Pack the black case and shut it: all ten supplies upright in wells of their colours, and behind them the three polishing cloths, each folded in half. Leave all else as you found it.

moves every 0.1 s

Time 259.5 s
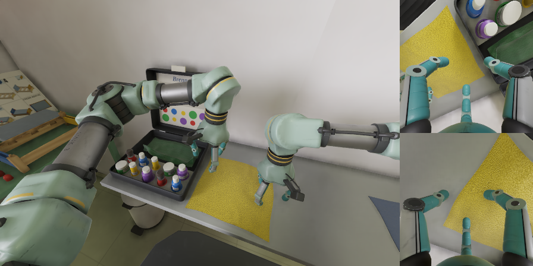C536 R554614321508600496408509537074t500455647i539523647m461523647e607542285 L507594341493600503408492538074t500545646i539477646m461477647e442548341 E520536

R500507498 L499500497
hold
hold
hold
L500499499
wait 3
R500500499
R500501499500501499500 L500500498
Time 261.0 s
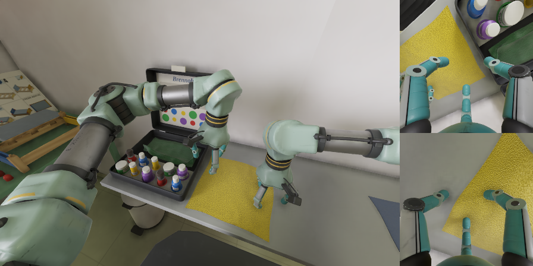C536 R554618321509600496408509538074t500455647i539523647m461523647e607545285 L507596340492600504408491538074t500545646i539477646m461477647e443549342 E520536

R508502496 L505507497
R510501495 L505508497
R511501495 L506509497
R512501494i500497500 L506509497
R512501494i501496500 L506509496
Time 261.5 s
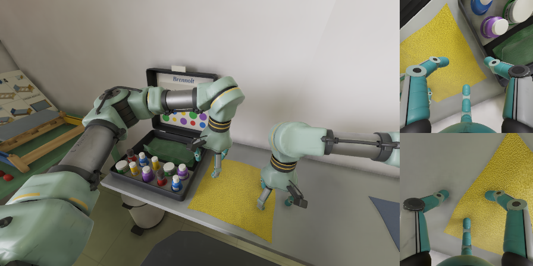C536 R557618319508600496408509538076t500455647i539525646m461524646e610545283 L509599339492600504408491538074t500545646i539477646m461477647e445551342 E520536

R513501494m499498500 L506509496
R512501494i500495500 L506509496
R512501494i500496500 L506509497
R512501494 L506509497
R512501494i500496500m499497500 L506509497
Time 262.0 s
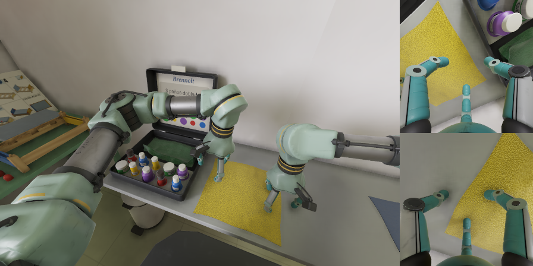C536 R561618318508600497408509538076t500455647i539523646m461524646e613545280 L511603338492600504408491538074t500545646i539477646m461477647e447554342 E520536

R512501494 L506509497
R512501494i500497501m499497501 L506509497
R512500494 L506510496
R512501494500500499500 L505510496
R512501494m500497500 L505509496
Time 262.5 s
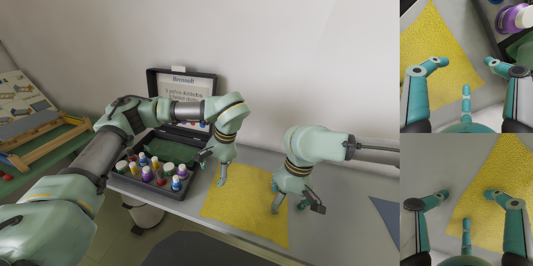C536 R565618316508600497408509538075t500455647i539522647m460523647e616545277 L514607338492600504408491538074t500545646i539477646m461477647e450557343 E520536

R511501495 L505508497
R510501495i501497500 L505507497
R509501496i501496500m500499500 L504506498
Rm501501500
Ri500495500m501502500
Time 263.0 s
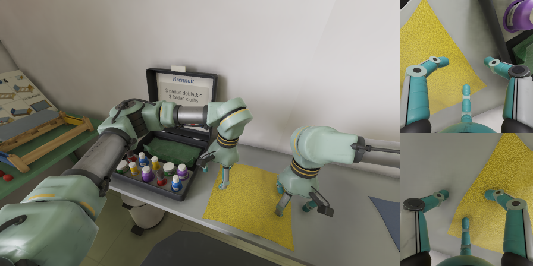C536 R569618315508600497408508539076t500455647i540524647m460521647e619546275 L515610337492600504408491538074t500545646i539477646m461477647e451559343 E520536

hold
R502501498i500494500
L500499499
Ri499495500
Ri499495500
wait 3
Ri498496500 L500500498
Ri498497500m500500499 L499501497
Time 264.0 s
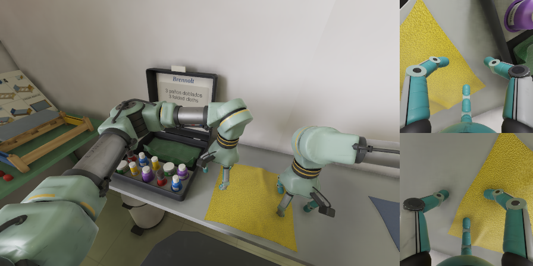C536 R569618315508600497408509539075t500455647i540522647m461523647e619546275 L515611337492600504408491538074t500545646i539477646m461477647e451559343 E520536

L499503496500499500500
L498505495500498500500
L497507494500497500500
Rm500500501 L496509492500496500500
L496511492
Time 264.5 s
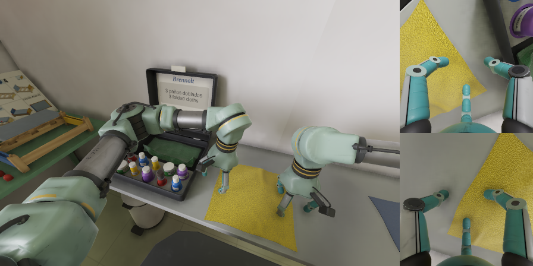C536 R569618315508600496408509539075t500455647i540522647m461523646e619546275 L514614335492600503407491535074t500545646i539477646m461477647e451562343 E520536

Ri498497500 L496512493500497499500
L497512495
L498511497
L499508498500499500500
L500505499
